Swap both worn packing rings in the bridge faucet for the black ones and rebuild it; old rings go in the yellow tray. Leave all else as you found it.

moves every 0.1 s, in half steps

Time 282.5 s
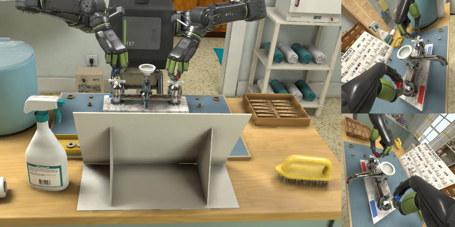C530 R464645570500600500571500430009t515536624i524558624m506561625r490543556l478542551e379604622 L516650574500600500561500579010t515465624i523442625m507440625r490457556l478458551e589604643

hold
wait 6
Rt502520492 Lt503484494i499508497m499508497
hold
hold
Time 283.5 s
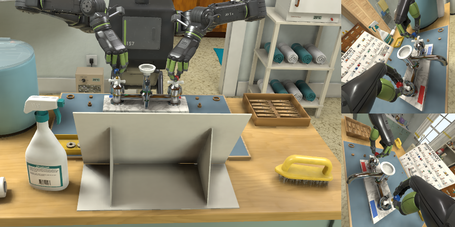C530 R464645570500600500571500430009t515536624i524558624m506561625r490543556l478542551e379604622 L516650574500600500561500579009t515465624i524442625m506440625r490457556l478458551e589604643

hold
R501506502t503520492
R501514502m499488495e500500500
R499514503i498491497
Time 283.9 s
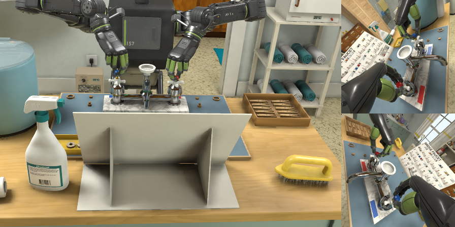C530 R464646570500600500571500430009t515536624i524559624m506561625r490543556l478542551e379604622 L516650574500600500561500579009t515465623i524442625m506440625r490457556l478458551e589604643

R499510503
R500508500
R500508500
R501506502
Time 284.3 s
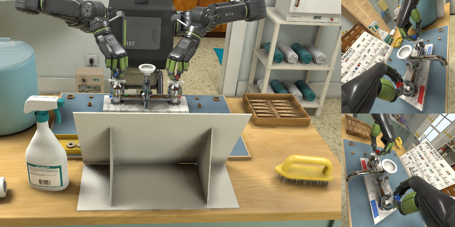C530 R464649570500600500572500430008t516536623i524559625m505561625r490543556l478542551e379605621 L516650574500600500561500579009t516465623i524442625m506440625r490457556l478458551e589604643

R499506503 Lt502483494m500509496
R499504503
Rt500519492m500489495
hold
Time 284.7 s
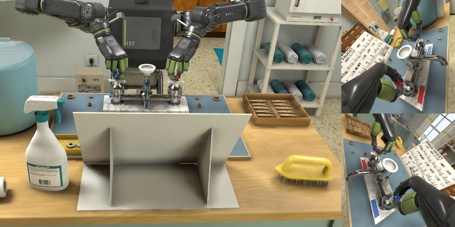C530 R464650570500600500571500430008t516536623i524559625m505560625r490543556l478542551e379605621 L516650574500600500561500579009t516465624i524442625m506440625r490457556l478458551e589604643

hold
Rt500510497i499495499m500494498
Rt501500500i500501500m500499500
Rt501498500i500502500m500502500
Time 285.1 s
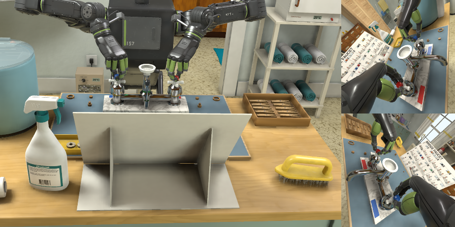C530 R464650570500600500571500430010t516535624i524559625m505561625r490543556l478542551e379605621 L516650574500600500561500579009t516465624i524442625m506440625r490457556l478458551e589604643

Rt500497500i500504500m500504500
Rt500493500i500507500m500508500r500499502l500499501
Rt499492500i500508500m501508500r500500504l501498505
Ri500505500m501504500r500499504l500499504
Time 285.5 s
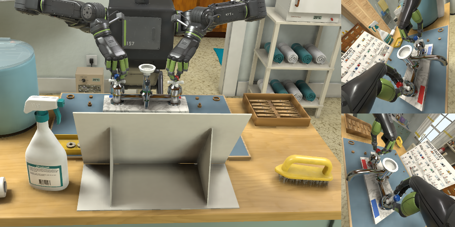C530 R464650570500600500571500430023t516529624i524566625m506568625r490543558l478541552e379605621 L516650574500600500561500579009t516465624i524442625m506440625r490457556l478458551e589604643

Rt499497500r500497504l501498504
R501494502r500497504l500499504
R501490502r500499504l501499504
R499490503r500500504l500501503
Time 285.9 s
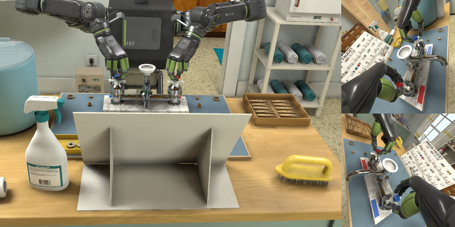C530 R464649570500600500571500430028t515526624i524568625m506568625r490540563l478539558e379605621 L516650574500600500561500579009t516465624i524442625m506440625r490457556l478458551e589604643

R499494503r500500502l501500502
Rr500500502
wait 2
Rt500510500i500489500m500489500 Lt501491498i499504499m500504499
Rt500507499i500497500m500497500r500500499l500500499 Lt500501500i500501500m500501500
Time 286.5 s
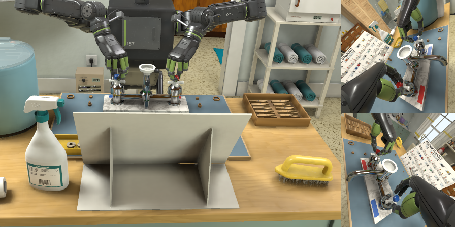C530 R464649570500600500571500430025t515527624i524567625m506567625r490540566l479539560e379605621 L516650574500600500561500579010t515465624i524442625m506440625r490457556l478458551e589604643

Rt500502500i500497500m500497500r499500500l500501500 Lt500502500i500498500m500498500
Rt500502500i500496500m500496500r500500501l500501500 Lt500504500i500496500m500496500
Rt500501501i500496500m500496500r500500501l500500501 Lt500510500i501488500m500489500r500501502l500501501
Ri500495500m500495500 Lt500511500i500486499m500487500r500500504l501503503
